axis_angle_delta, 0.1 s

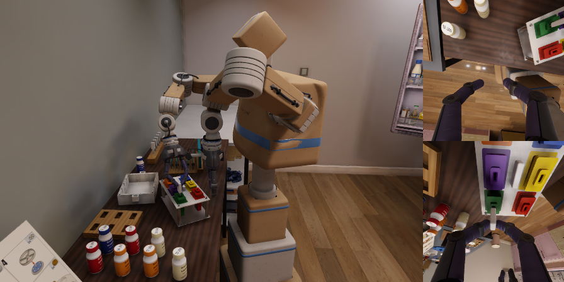R 375 63 162, -12 43 -90, -97 -25 1, 6, tips 0 -13 145, 0 10 146. L 279 237 220, -1 0 -100, -9 -100 0, 34, tips 0 26 146, 0 -25 146. Base. Camera 438 1014 683, -19 -92 -35, -98 20 -1

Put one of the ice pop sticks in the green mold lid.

right position: -0.1 0.0 -0.8; rotation: 0.28 -0.83 -0.48 0.1; gripper: 0.0; thumb: 0.0 1.1 -0.5; index: 0.0 -1.7 -0.8
left position: 0.0 0.0 0.0; rotation: 0.88 -0.47 -0.07 0.1; gripper: 3.5; thumb: 0.0 0.0 0.0; index: 0.0 0.1 -0.1
